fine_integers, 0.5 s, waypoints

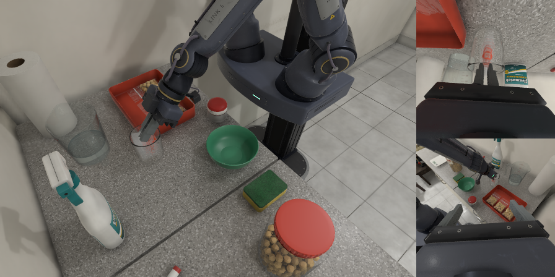R 293 -157 334, 55 60 -58, 74 -67 2, 110. L 602 69 91, 67 -6 -74, 10 100 0, 7. Camera 711 517 579, -37 -53 -77, -80 59 -2
29326,-15700,33407,-22955,-10266,-11922,11000,60227,6913,9051,1173,24053,-445,724

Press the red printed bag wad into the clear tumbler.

29315,-15682,33413,-22953,-10273,-11933,11000,60210,6918,9626,1176,24052,-444,3324
